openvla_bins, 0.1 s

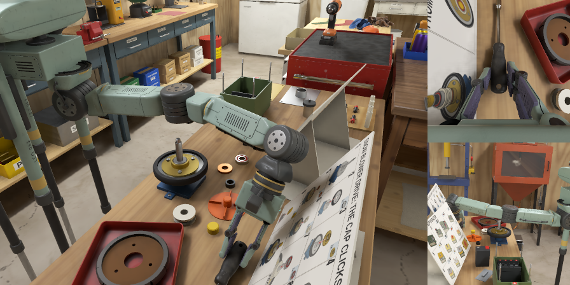R 48 228 645, -39 91 11, -86 -41 32, 32. Base. Camera 570, -2 -85 -53

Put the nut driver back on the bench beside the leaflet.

128 129 128 129 129 128 47 128 128 128
